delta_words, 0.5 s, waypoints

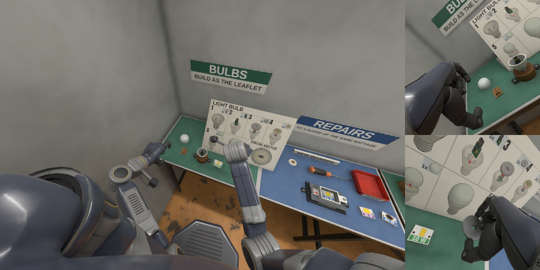R 166 588 335, 1 100 0, 60 0 80, 30, tips 16 16 107, 16 79 108, 6 44 69, -10 41 61, -22 41 55. L -172 565 338, 21 88 42, -40 47 -79, 37, tips 15 -11 113, 15 -82 114, 6 -43 74, -10 -40 66, -21 -39 60. Base. Camera 704, 0 78 63, 100 0 0

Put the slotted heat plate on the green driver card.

R left 134 down 2 away 45 cw 4 close 3t500501500i500497500m500500501r500500500l500500500 L right 0 open 1t500500500i500500500m500500499r500500500l500500500 B500500500
